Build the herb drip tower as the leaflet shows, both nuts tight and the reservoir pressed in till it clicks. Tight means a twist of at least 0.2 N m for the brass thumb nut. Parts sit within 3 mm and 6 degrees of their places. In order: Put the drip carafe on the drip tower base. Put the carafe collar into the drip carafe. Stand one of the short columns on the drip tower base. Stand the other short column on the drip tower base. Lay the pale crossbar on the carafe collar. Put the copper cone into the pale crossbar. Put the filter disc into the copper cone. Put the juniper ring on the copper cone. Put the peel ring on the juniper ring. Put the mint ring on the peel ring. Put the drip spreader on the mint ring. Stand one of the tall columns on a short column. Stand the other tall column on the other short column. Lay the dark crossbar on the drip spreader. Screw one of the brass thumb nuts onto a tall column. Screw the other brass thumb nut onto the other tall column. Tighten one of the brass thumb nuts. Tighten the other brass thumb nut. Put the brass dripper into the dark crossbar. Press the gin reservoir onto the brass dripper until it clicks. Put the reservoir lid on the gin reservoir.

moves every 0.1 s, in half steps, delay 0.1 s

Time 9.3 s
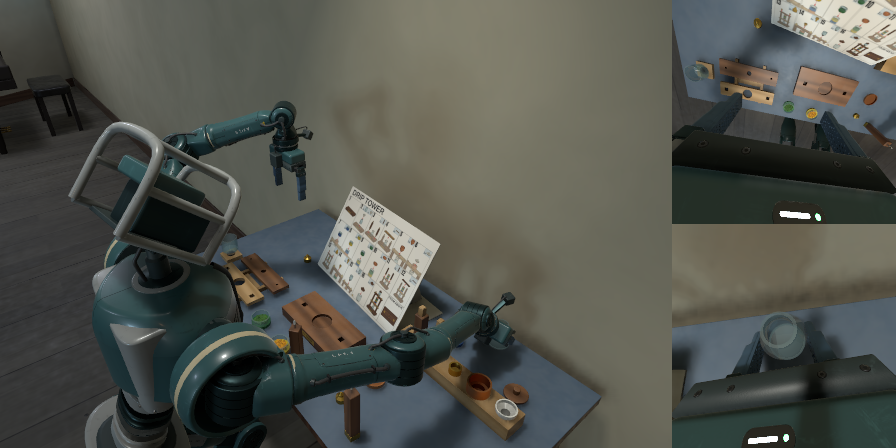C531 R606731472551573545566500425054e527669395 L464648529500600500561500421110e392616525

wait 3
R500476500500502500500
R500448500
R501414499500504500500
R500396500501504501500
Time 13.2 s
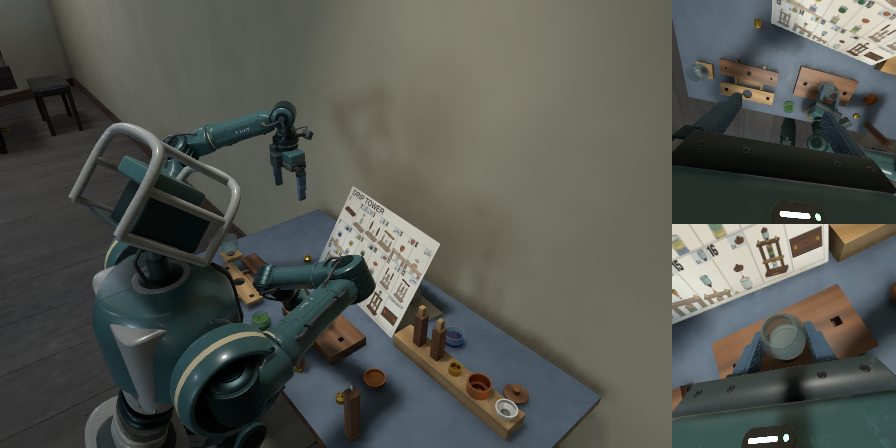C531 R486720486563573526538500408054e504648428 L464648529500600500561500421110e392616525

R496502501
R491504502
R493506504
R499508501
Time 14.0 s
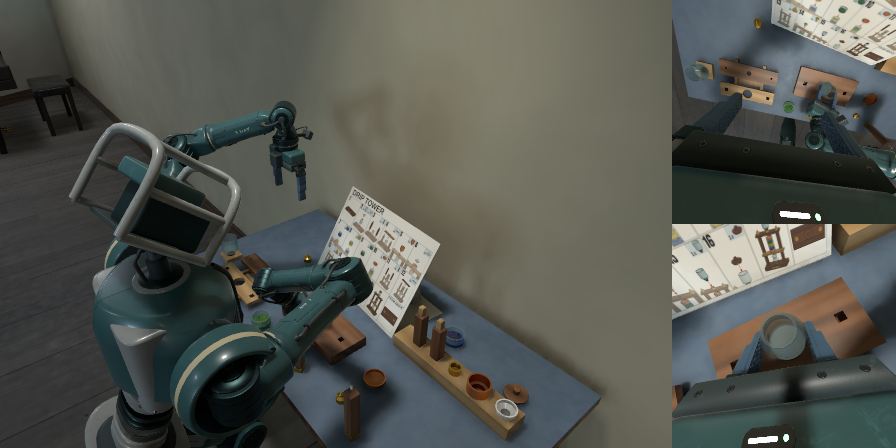C531 R485723486563573526538500408054e503650429 L464648529500600500561500421110e392616525

hold
R500504500
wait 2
R500502500500500500515
R500500500
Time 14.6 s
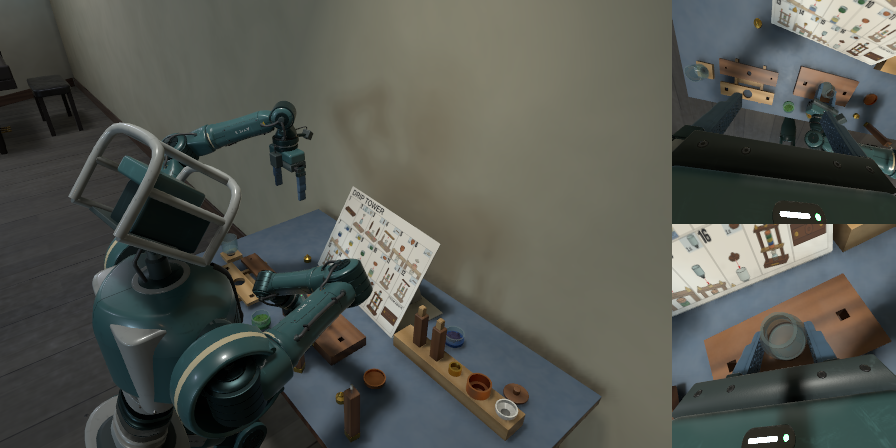C531 R485725486563573526538500408054e503651429 L463648529500600500561500421110e392616525

hold
hold
hold
hold
hold
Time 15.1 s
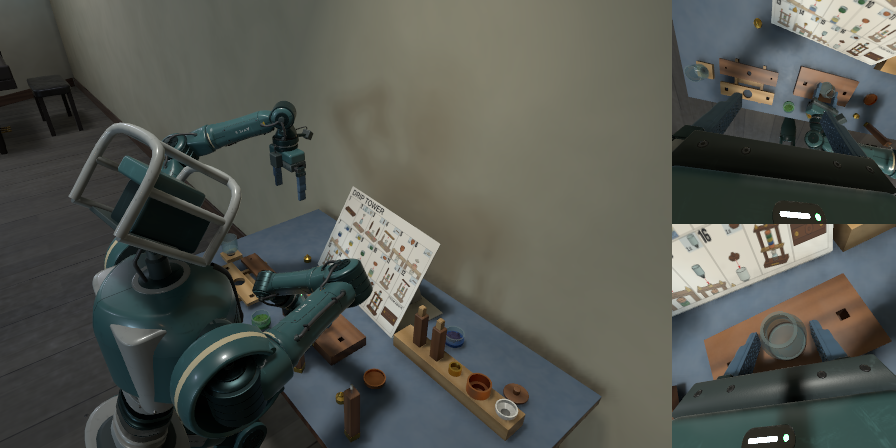C531 R485725486563573526538500408069e503651429 L464648529500600500561500421110e392616525

R500474500
R500448500
R501426499
R507418493499502501500
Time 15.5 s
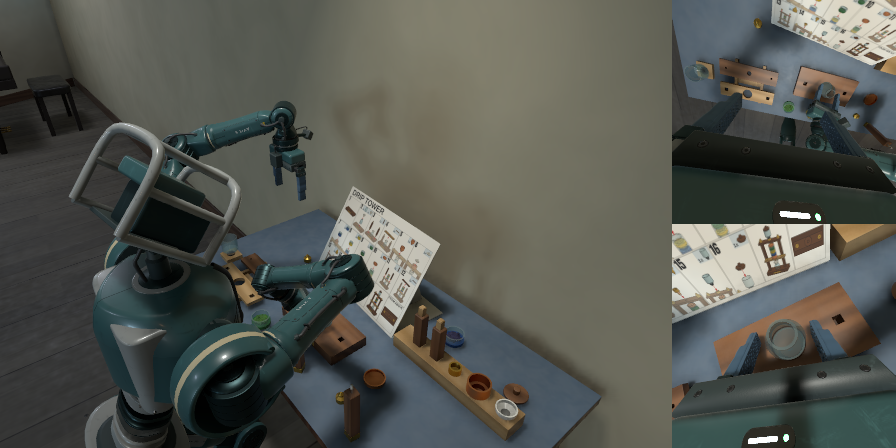C531 R485718486563573526538500408069e503648429 L464648529500600500561500421110e392616525

R534428472497508506500
R561448448497514508496
R580470430497516511500
R583486425497514511500
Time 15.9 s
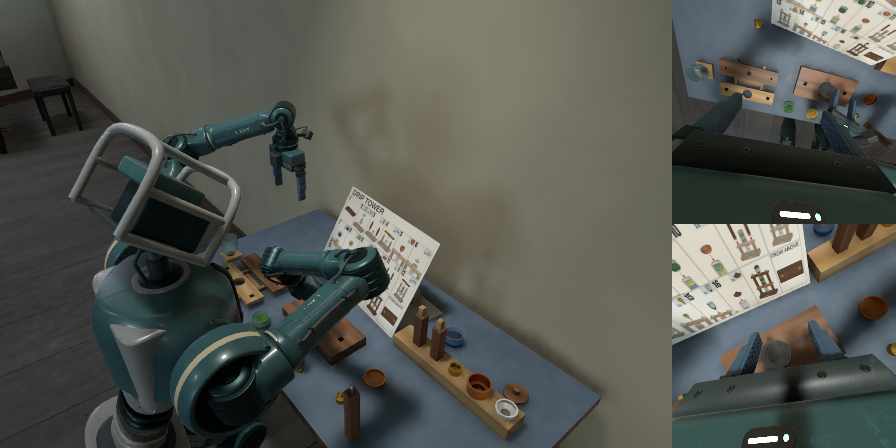C531 R496704477561577520531500405065e514637417 L464648529500600500561500421110e392616525

R586496422495512510500e568498408
R587500424497512508500
R586502425497514508500
R586502425497514508500
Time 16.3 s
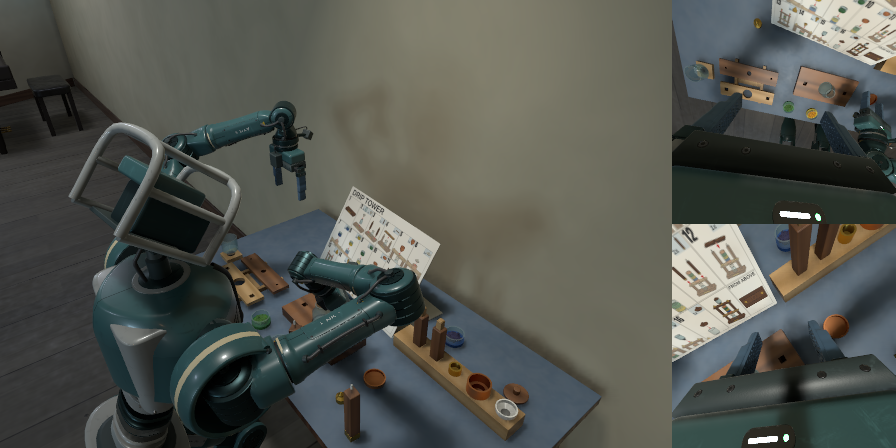C531 R513703460557581514523500403065e527637396 L464648529500600500561500421110e392616525

R584500423497512508500
R586500422498512510500
R586502425498512510500
R587504426498512510500
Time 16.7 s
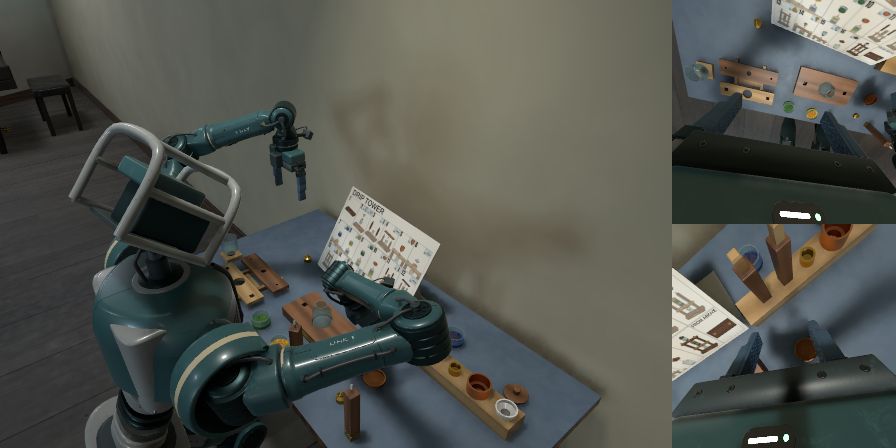C531 R529703446553584508515500401065e532637379 L464648529500600500561500421110e392616525

R586502428500512508500
R588502428500514508500
R591504431498514507500
R592506435500512508500
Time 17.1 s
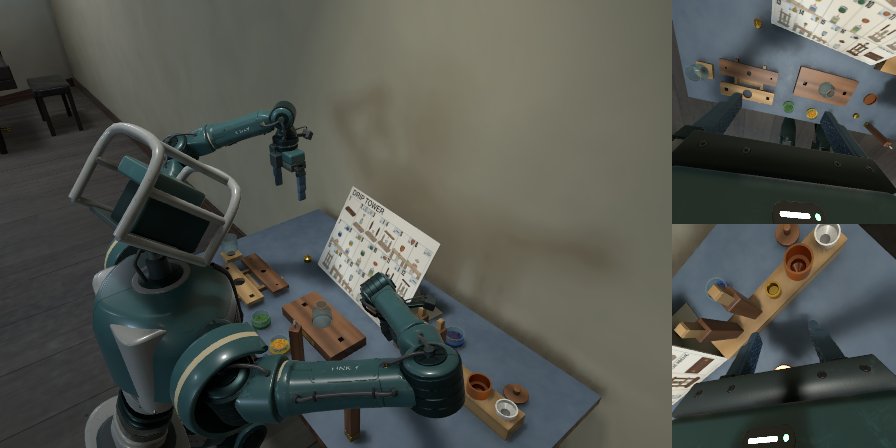C531 R550704429547588503505500400065e533640354 L464648529500600500561500421110e392616525

R595506438500512508500e490506444
R596506442500512508500
R601508451500512508500
R604512457500512508500
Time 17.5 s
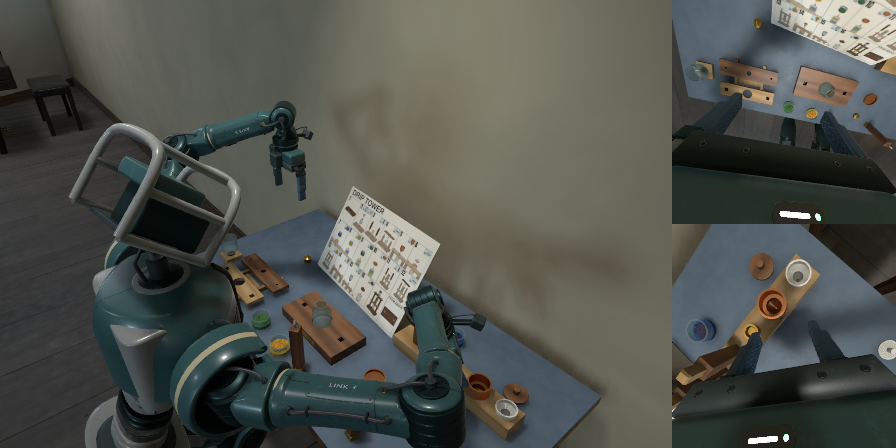C531 R567705418542591499498500400065e531641346 L463648529500600500561500421110e392616525

R602520461500512508500
R595528465500512508500
R571534477500510506500
R540536488501508504500
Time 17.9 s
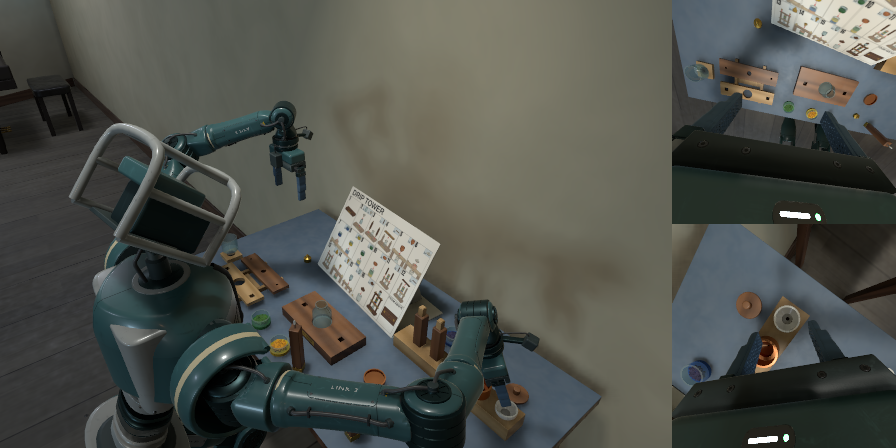C531 R589711409535594496488500401065e532646348 L464648529500600500561500421110e392616525

R516524497
R504510499500502500500
hold
hold
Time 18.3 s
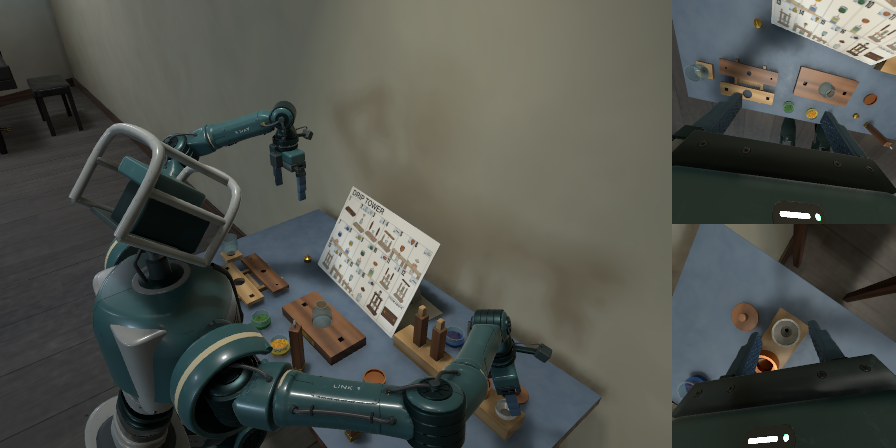C531 R591714409534594495486500401065e532647349 L464648529500600500561500421110e392616525

hold
R497520503
R494542503
R496554501
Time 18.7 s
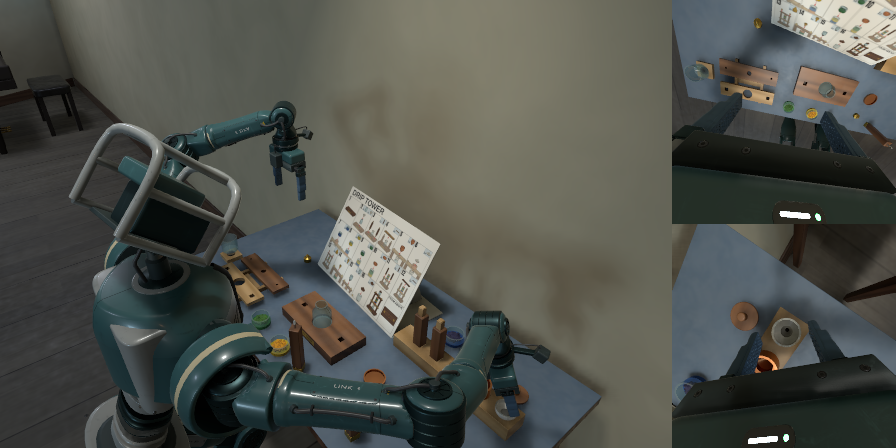C531 R590717409534594495486500401065e532648349 L463648529500600500561500421110e392616525

R497546500
R499528499
hold
hold
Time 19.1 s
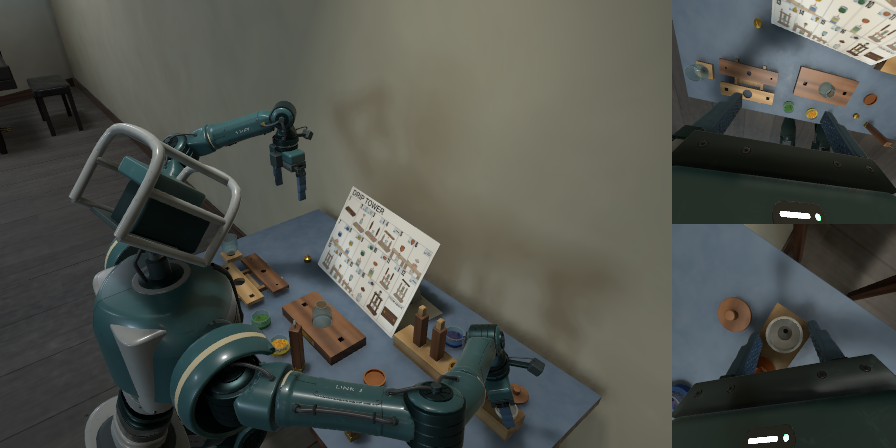C531 R590725409534594495486500401065e533651350 L464648529500600500561500421110e392616525

R500500500500500500460
R500500500500500500460
R500500500500500500460
R500500500500500500460
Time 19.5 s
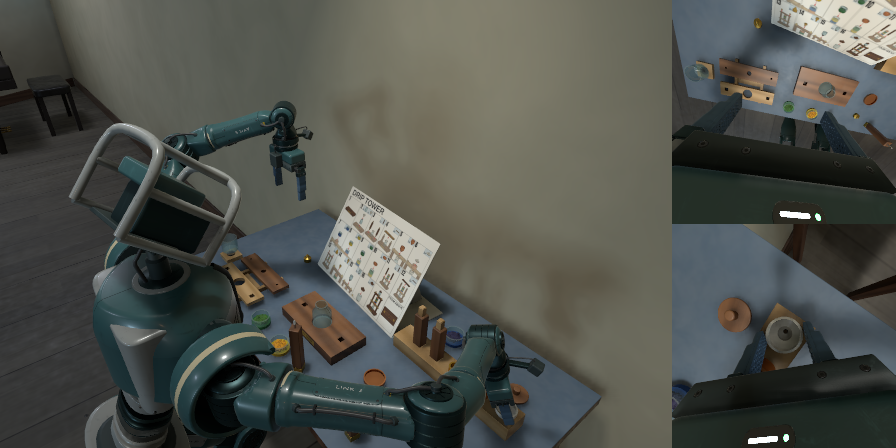C531 R590725409534594495486500401048e533651350 L464648529500600500561500421110e392616525

R500500500500500500490
R500500500500500500490
R500500500500500500490
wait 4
R500478500e500486500
R500452500e499476496
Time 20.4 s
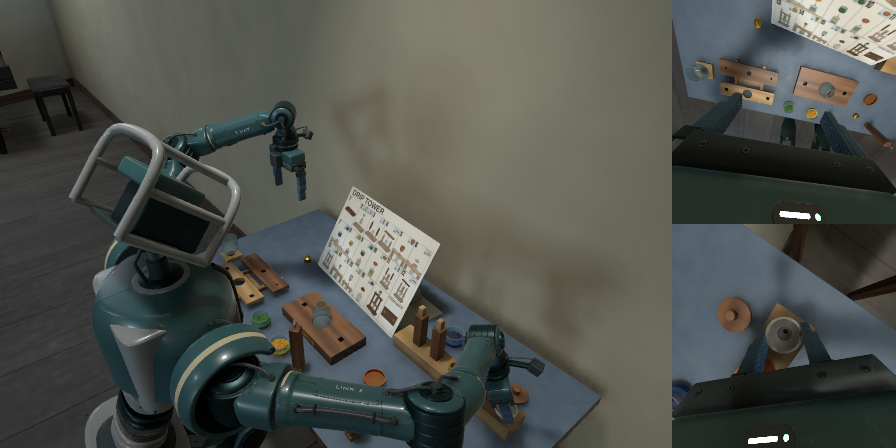C531 R590725409534594495486500401046e533651350 L464648529500600500561500421110e392616525

R497424503500496500500e496466490
R491410508500492500500e494468484
R479400519500488500500e494468487
R462402529500486500500e493464493
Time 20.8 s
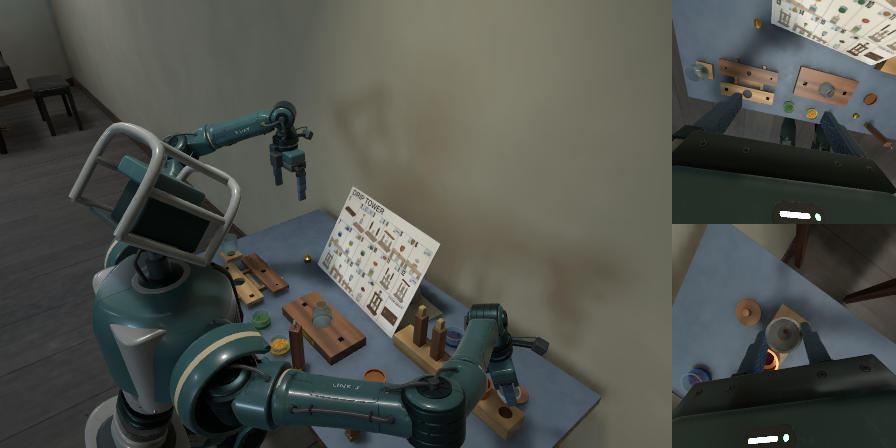C531 R588706411534594497491500400046e532643347 L464648529500600500561500421110e392616525

R441416542500486500500
R425434554499486501500
R413460562500486503500
R408478565501488501500
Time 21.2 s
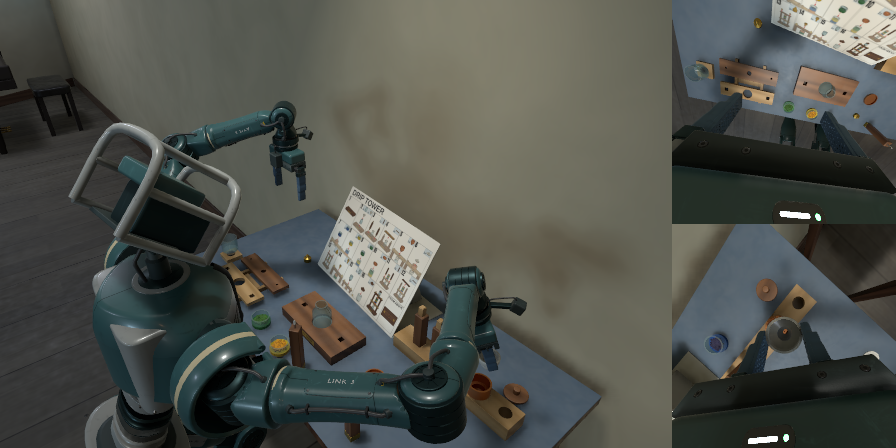C531 R573691421534594501502500400046e531637349 L463648529500600500561500421110e392616525

R403496566500490500500
R403502569500490500500e503482548
R403508569499488501500e503484557
R405508568501488501500e501486561
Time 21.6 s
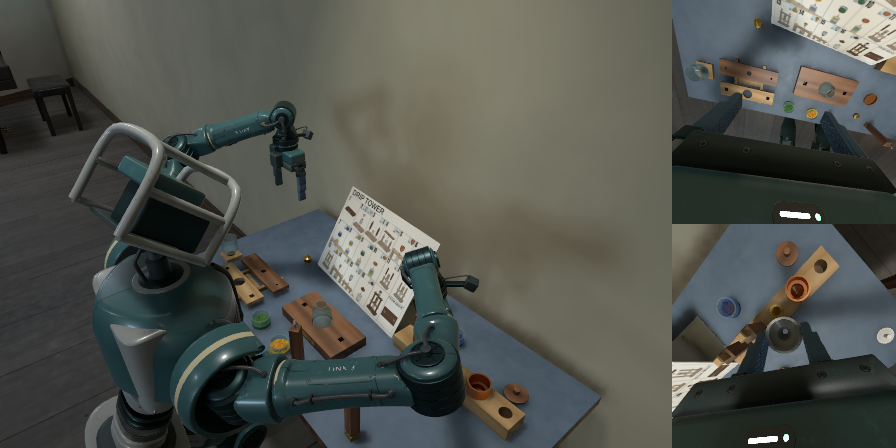C531 R556691434535594503508500400046e532635356 L464647529500600500561500421110e392616525

R405510568501490501500e500490565
R405508568500490500500e497490571
R403508566500488500500e491490579
R403508566500488500500
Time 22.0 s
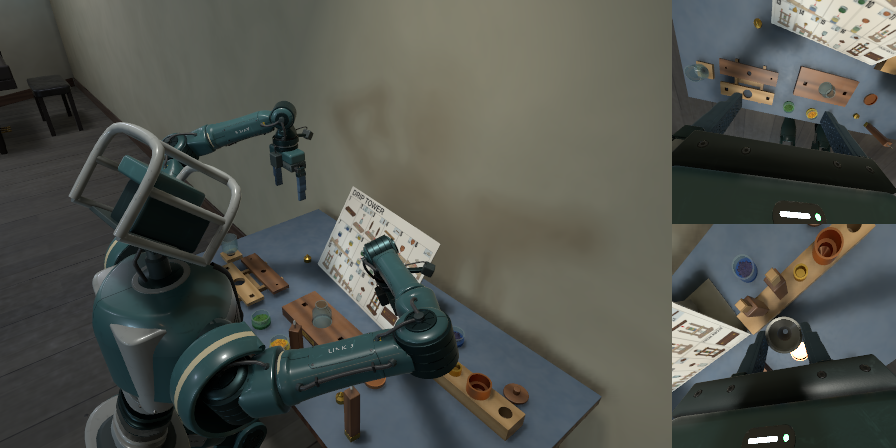C531 R534693450534594506517500402046e531632374 L464648529500600500561500421110e392616525

R405508568501490501500
R405508568501490501500
R405506568500490500500
R405508568500488500500
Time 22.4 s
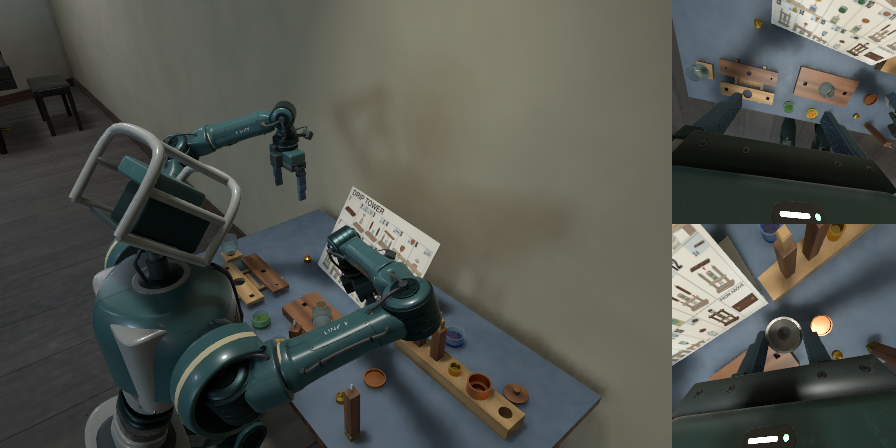C531 R514695464533594508524500403046e527631392 L464648529500600500561500421110e392616525

R405510568500488500500
R405514568500488500500e449502590
R406518566501488499500e445506585
R411524562503488500500e445514577
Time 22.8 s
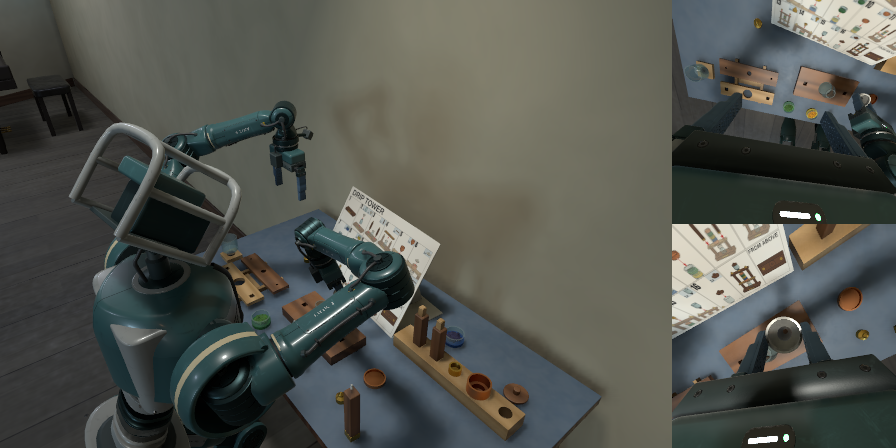C531 R496697477533594510531499405046e520632407 L464647529500600500561500421110e392616525

R433530548501490501500e458516555
R459532529501492501500e473518535
R482522513
hold
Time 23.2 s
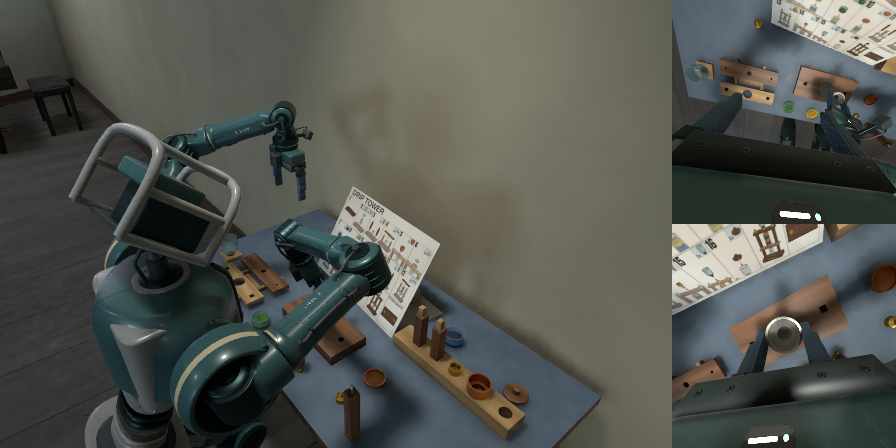C531 R484703486531594513538500407046e511635420 L464648529500600500561500421110e392616525

hold
hold
R501506499
R500514497
R500520497
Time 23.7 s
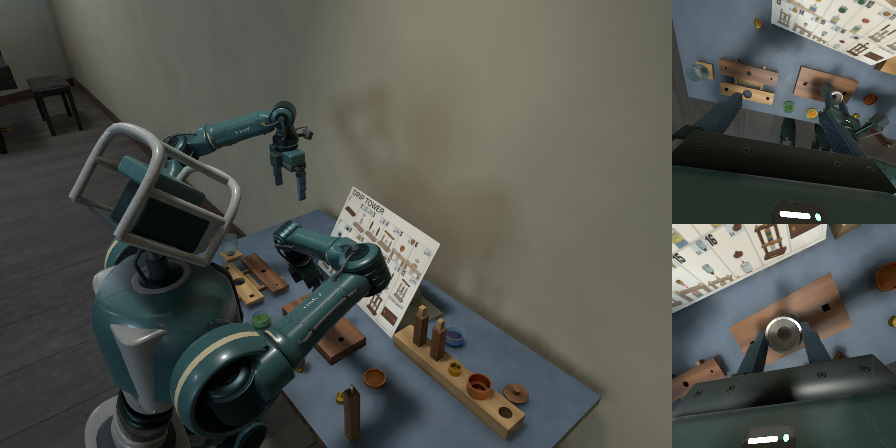C531 R484704486531594513538500407046e511636420 L464648529500600500561500421110e392616525

R500518500
R500518500
R500522500
R500524500
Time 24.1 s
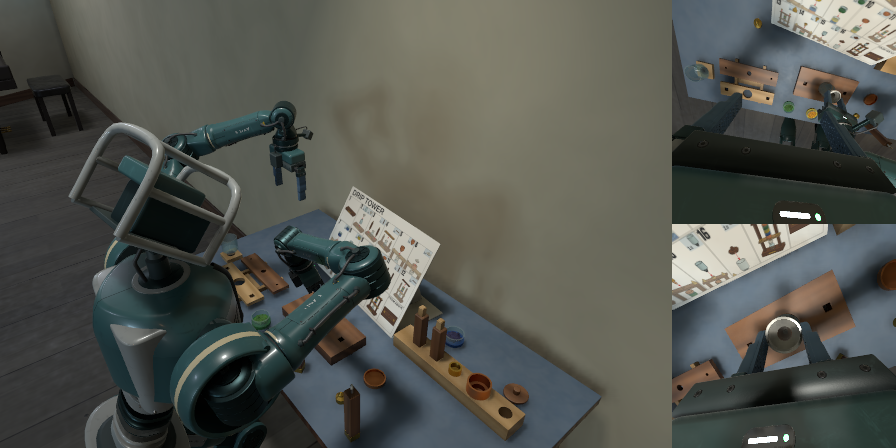C531 R484708485531594513538500407046e511638420 L464648529500600500561500421110e392616525

R500522500
R500512500
hold
hold
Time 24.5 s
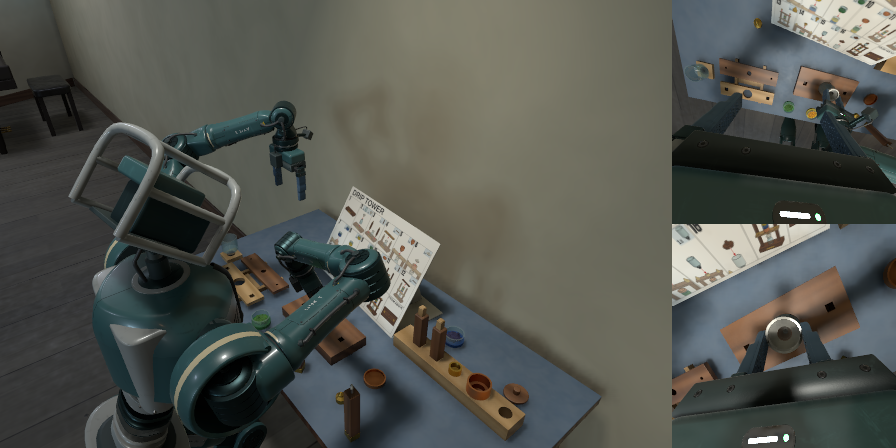C531 R484711485532594513538500407046e511640421 L463647529500600500561500421110e392616525

R500502500500500500514
R500500500
hold
hold
hold
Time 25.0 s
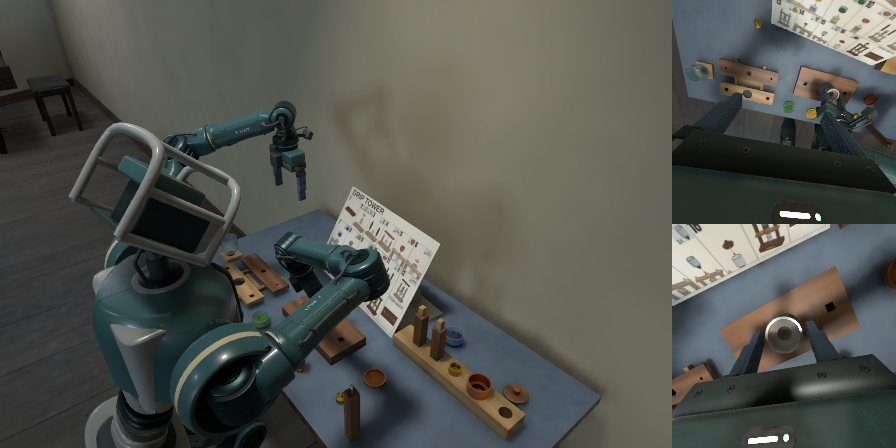C531 R484712486532594513538500407060e511640421 L464648529500600500561500421110e392616525

hold
hold
R501476499 L518508487503500497460
R506452495 L541518471505500493460
R527438473 L566526454508500490460e534490490
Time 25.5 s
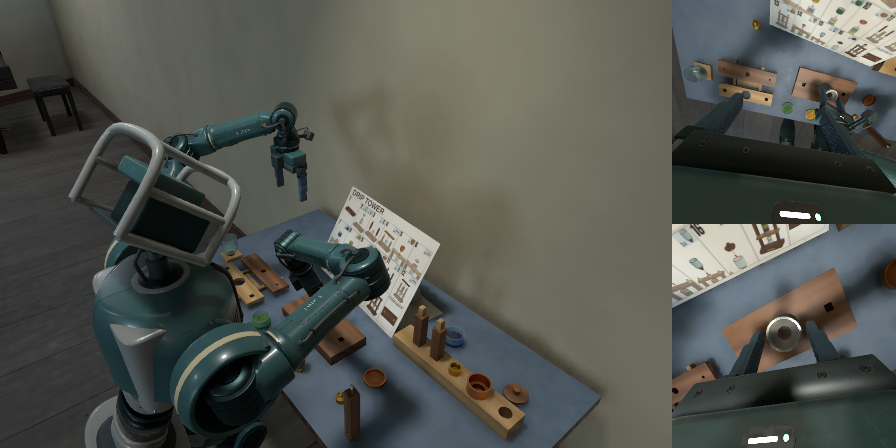C531 R484708485532594513538500407060e511639420 L466649527502600502561500421103e393616525

R551442449 L581532443511500488460e546488488
R570450431 L588536436512500486460e553490484
R576462426499500501500 L590538435512502484463e557494483
R577472424 L588538436512502484500e562494479
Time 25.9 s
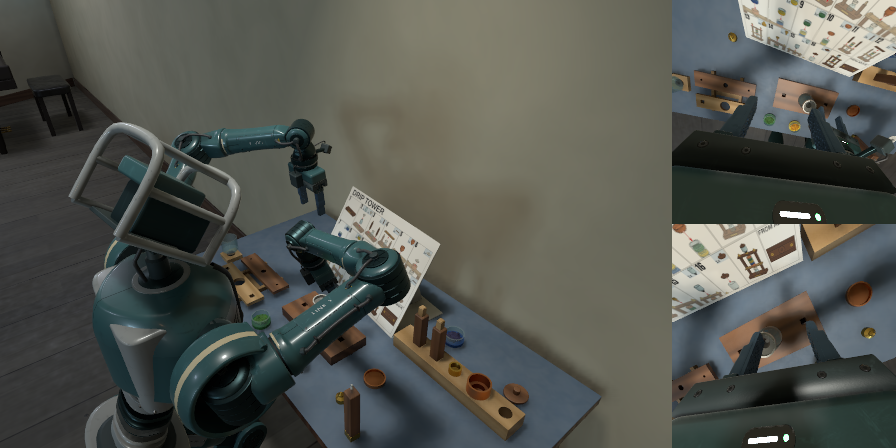C531 R497696472532594514538501407060e521631404 L484656513512599510561501421062e405614522

R577474424 L590536435511502485500e566494475
R577478422 L590536435511500485500
R579478423 L588536436512500484500
R579478423 L588534436512500484500
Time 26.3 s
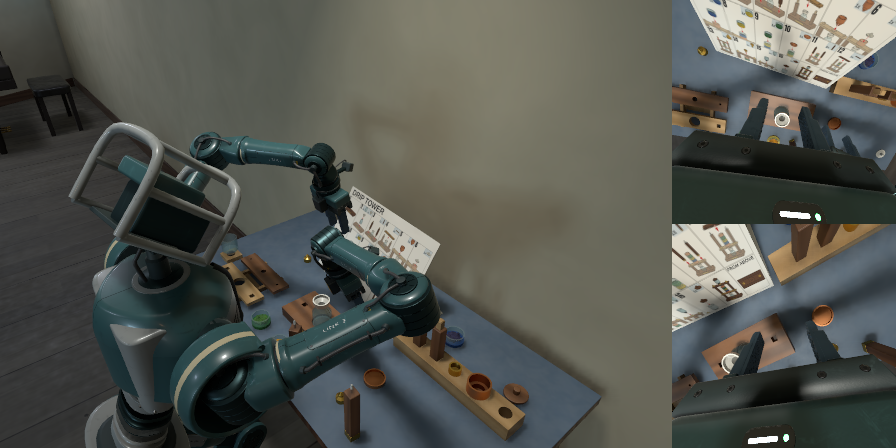C531 R513691456532594514538501407060e529629382 L503664499522596518561501421043e420613515

R579478423 L591534436511502482500
R580478422 L591536436509502483500
R579480423499502501500 L588536436511500485500e574508441
R579480423 L588534436512500484500
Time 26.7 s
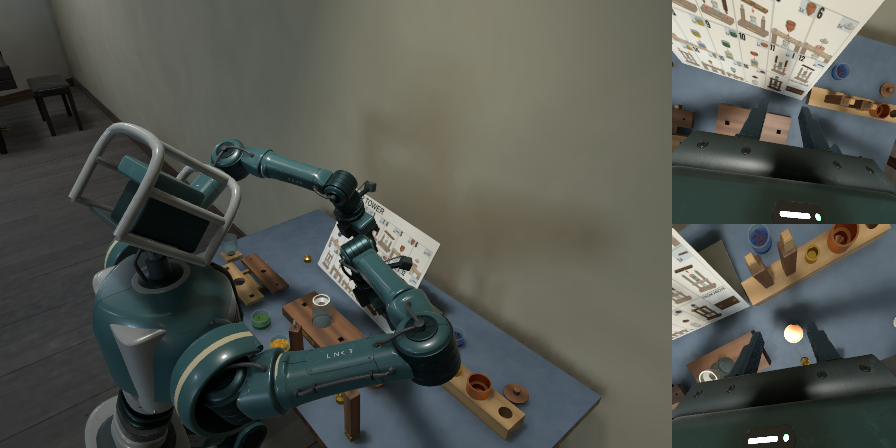C531 R529687440532594513538500407060e531631359 L521671486532591525560500420043e436615504

R577482422 L590534435512500484500
R579488423500500500500 L589536438512502484500
R576496426 L588540439512502484500
R559510443e486520446 L584544440512500484500
